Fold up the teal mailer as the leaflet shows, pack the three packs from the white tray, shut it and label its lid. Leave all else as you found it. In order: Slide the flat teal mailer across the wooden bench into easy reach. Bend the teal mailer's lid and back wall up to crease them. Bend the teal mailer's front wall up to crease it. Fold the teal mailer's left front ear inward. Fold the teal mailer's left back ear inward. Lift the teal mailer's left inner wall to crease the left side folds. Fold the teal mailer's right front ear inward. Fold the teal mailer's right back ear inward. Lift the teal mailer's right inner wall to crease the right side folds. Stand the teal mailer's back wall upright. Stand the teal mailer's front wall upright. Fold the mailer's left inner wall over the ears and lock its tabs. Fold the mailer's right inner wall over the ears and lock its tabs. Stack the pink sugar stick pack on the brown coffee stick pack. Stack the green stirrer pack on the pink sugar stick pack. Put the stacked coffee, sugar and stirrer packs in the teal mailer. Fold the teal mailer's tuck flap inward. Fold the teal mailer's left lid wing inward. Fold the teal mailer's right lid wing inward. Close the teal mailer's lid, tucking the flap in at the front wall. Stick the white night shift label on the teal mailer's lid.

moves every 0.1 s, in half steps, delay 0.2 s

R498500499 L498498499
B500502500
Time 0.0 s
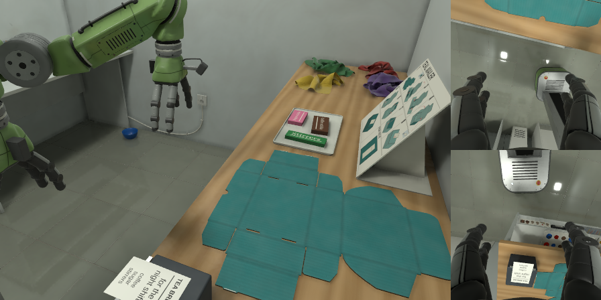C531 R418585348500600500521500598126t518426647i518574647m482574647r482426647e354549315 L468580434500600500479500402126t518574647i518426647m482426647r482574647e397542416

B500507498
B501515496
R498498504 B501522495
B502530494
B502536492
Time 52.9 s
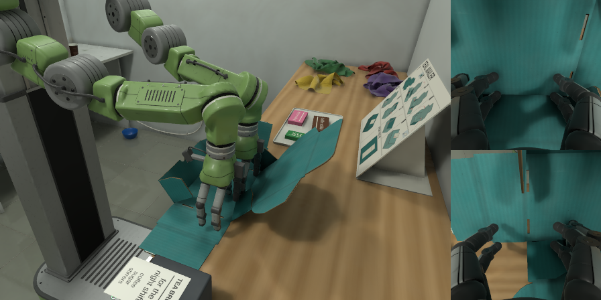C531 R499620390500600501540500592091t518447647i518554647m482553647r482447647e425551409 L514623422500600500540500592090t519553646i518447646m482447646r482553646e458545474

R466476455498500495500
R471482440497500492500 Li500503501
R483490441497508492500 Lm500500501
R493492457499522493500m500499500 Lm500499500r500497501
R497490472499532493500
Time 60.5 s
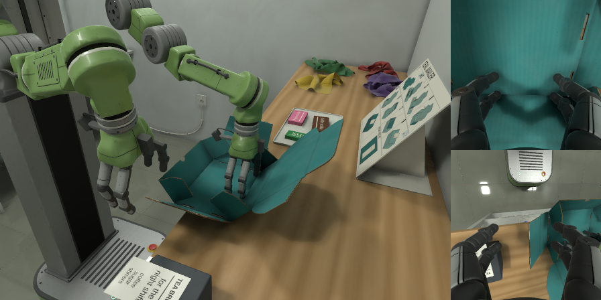C531 R461588370503597525541476588091t518447647i518554647m482553647r482447647e400540403 L514623422500600499540501592090t519553646i518447647m482447646r482553646e458545474

R586524551477500502500t500508500i500489500m500488500r500512500 L466486521
R586524553477500502500t500504500i500489500m500488500r500512500 L448496535i500501500r500500501
R584522552477498502500t500504500i500488500m500488500r500512500 L442500539
R579524548477500502500t500506500i500488500m500489500r500512500 L453504529
R573530543479500501500t500511500i500489500m500495500r500505500 L476510513
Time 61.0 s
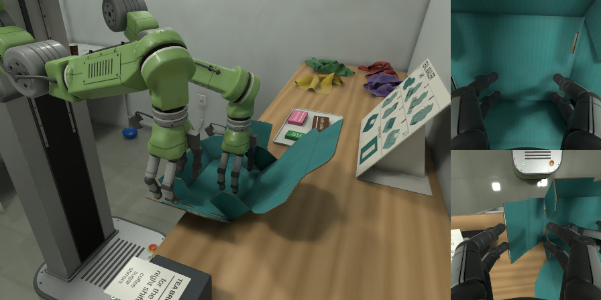C531 R481594381499600507541494591063t518459647i518538647m482536647r482464647e413544407 L507621427500600500540500592090t519553646i518446647m482447646r482553647e449550481

R555540533487500500500t500512500i500495500m500495500r500505500 L495514502
R532550517491500500500t500501499i500497499r500503499 L500516500
R510550507t500505498i500489497m500488497r500512497 L500512500
R501540503t500502500i500498500m500499500r500502500
R497526501t500509499i500491498m500492498r500508498 Lr500499500
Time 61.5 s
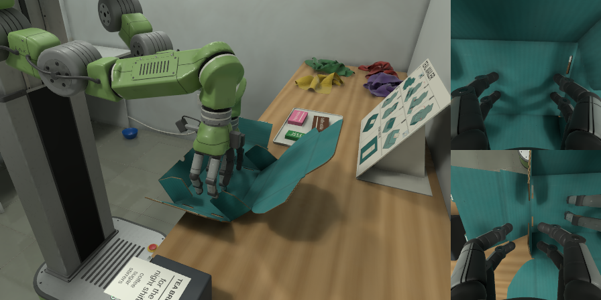C531 R495603389496600494541507591040t518471647i518527647m482527647r482473647e422545410 L502623429500600500540500592090t519553646i518447647m482447646r482554647e447552483

Rt500500501i500504501m500505501r500495501
R500502500t500500501i500504501m500504501
Lr500498500
Rr500497501 Lm500501500
Rt500502500i500499500m500496501r500504501
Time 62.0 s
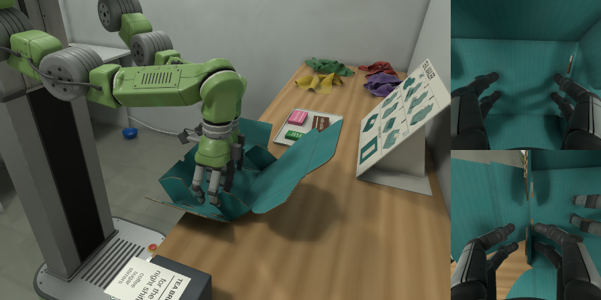C531 R495609389497600494541507591035t518474647i518524646m482525646r482476646e422547411 L502623429500600499540500592090t519553646i518447646m482447646r482554646e447552483

Ri500499500m500491498r500509498
Lr500497501
Rm500491497r500509497
Rm500491497r500509497
Rm500491497r500509497
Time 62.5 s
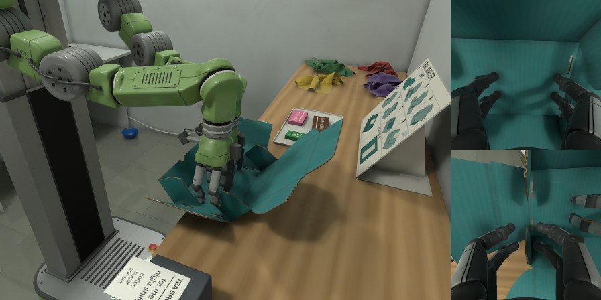C531 R495609389497600494541507591033t518476647i518525646m482518645r482482645e422547411 L502623429500600499540501592090t519553646i518447646m482447646r482554646e447552483

Rm500491497r500509497
Rm500492496r500508497 Lr500496501
Rm500492496r500508497
Rm500492496r500508496 Li500501501m500501501
Rm500492496
